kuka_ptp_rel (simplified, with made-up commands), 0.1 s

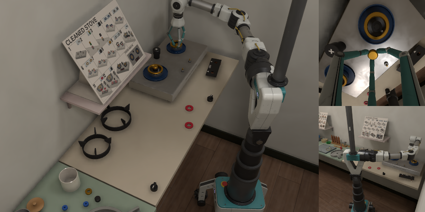R joints 93 88 -81 68 -94 99 -3, 418 -680 155, 0 1 -100, -96 30 0, 26, tips 0 -16 199, 18 11 199, -17 11 199. Torso joints 378. Base. Camera 458 1172 1434, 3 -71 -70, -100 -4 0

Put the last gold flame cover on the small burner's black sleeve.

PTP_REL {A1 -0.30, A2 -1.24, A3 0.37, A4 -4.53, A5 -0.75, A6 -0.46, A7 -3.32}
GRIP(11.3)
